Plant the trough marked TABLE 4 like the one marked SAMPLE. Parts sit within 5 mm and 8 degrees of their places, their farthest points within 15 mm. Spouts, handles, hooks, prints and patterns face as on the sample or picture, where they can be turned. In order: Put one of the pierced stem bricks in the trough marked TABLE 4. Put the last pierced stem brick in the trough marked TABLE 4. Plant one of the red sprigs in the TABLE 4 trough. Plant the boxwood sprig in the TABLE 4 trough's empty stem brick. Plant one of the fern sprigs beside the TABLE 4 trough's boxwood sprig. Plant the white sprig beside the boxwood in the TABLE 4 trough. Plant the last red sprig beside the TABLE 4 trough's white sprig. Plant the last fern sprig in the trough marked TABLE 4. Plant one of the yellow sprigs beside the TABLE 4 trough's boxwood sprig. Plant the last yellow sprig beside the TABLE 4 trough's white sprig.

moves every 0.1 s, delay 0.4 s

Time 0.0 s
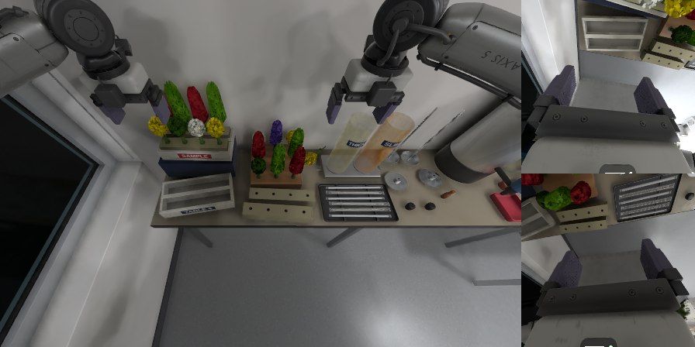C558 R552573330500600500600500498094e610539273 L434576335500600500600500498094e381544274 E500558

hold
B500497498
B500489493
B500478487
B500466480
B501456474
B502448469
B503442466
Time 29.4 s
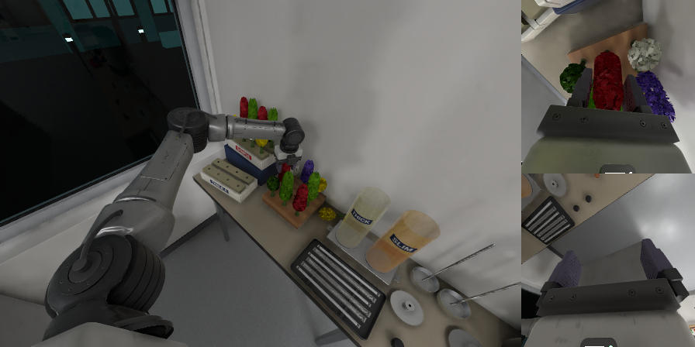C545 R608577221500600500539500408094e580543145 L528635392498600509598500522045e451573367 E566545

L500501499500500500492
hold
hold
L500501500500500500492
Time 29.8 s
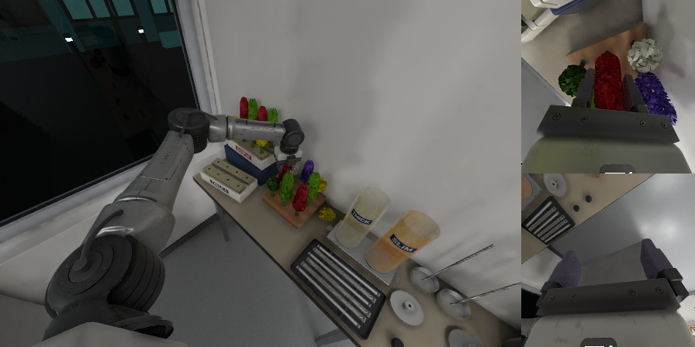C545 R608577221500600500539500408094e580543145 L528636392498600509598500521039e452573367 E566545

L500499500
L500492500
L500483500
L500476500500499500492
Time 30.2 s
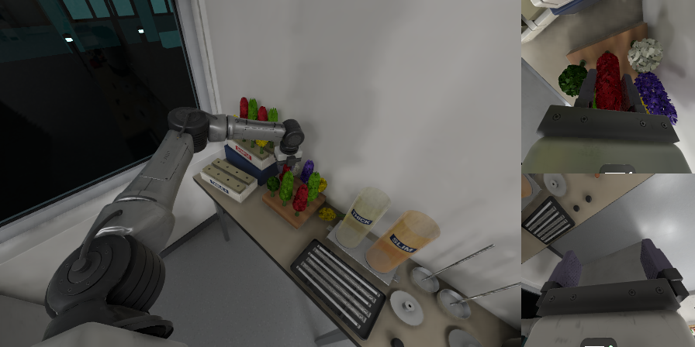C545 R608578221500600500539500408094e580543145 L528636392498600509598500521035e452573367 E566545

L499474500
L494479501500500500492
L486486502500501500500
L472487503
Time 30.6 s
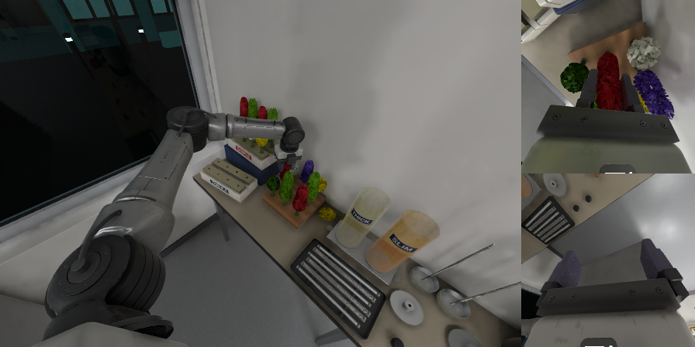C545 R608578221500600500539500408094e580543145 L528633392498600509598500521032e451572367 E566545

L460486504500501500500
L452486506500502500500
L449487508
L449490512499502501500
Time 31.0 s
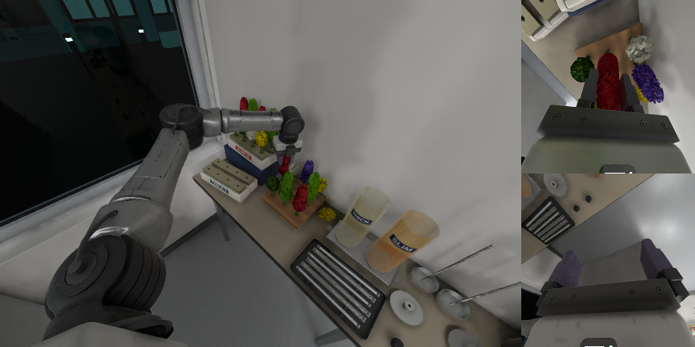C545 R608578221500600500539500408094e580543145 L525624392498600509598500521031e447570367 E566545

L450494517
L452496522500502500500
L452497526
L454499529500501500500
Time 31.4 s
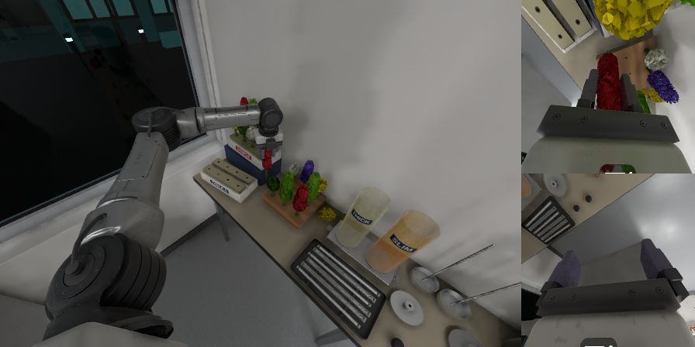C545 R608578221500600500539500408094e580543145 L506618395499600509598499519031e429572365 E566545

L456501530500502500500
Re500500500 L457501531e487507494
L457502532501501501500
L458503532501502501500
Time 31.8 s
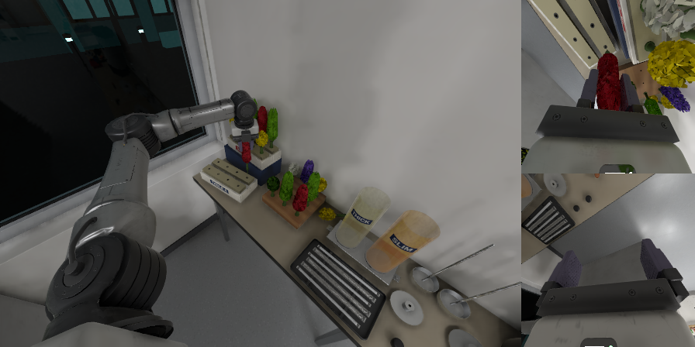C545 R608578221500600500539500408094e580543145 L485616404499600509599500517031e415574361 E566545

L459504531
L464503527500501500500
L472504521500501500500
L485507512
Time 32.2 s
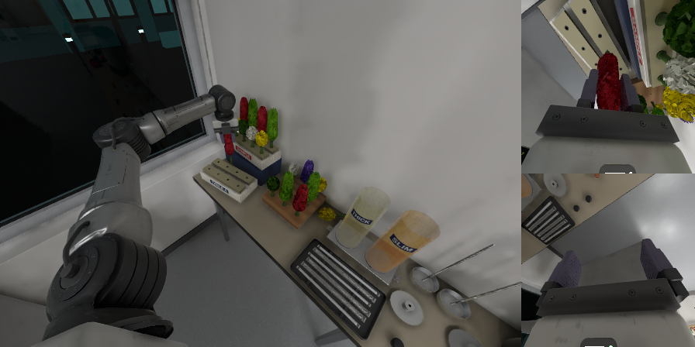C545 R608578221500600500539500408094e580543145 L467616418499600508599500515031e408577358 E566545

L494508505
L499505502
hold
L501500500
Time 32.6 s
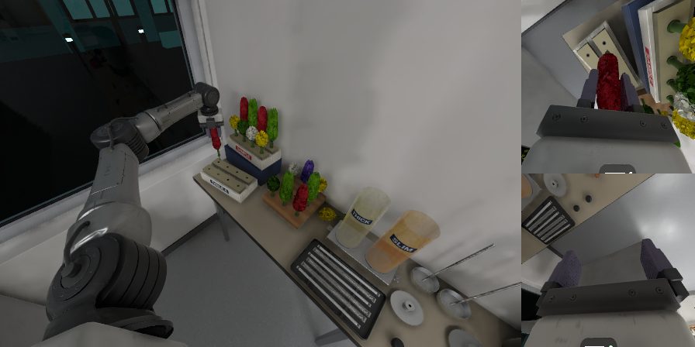C545 R608578221500600500539500408094e580543145 L452618430499600508599500512031e408577358 E566545

hold
hold
L500503500
L500505500
